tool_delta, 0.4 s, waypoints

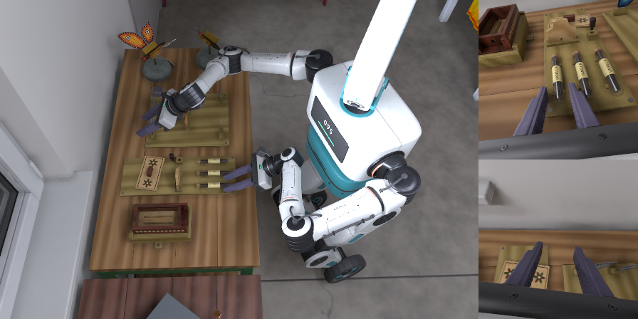R -306 1127 856, -70 71 9, 13 0 99, 57. L -21 1287 724, -81 59 -3, -3 0 100, 38. Base. Camera 1317, 1 84 54, 100 -2 0

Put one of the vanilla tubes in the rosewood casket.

R500501500500500500500 L500500500499500500477 B500500500
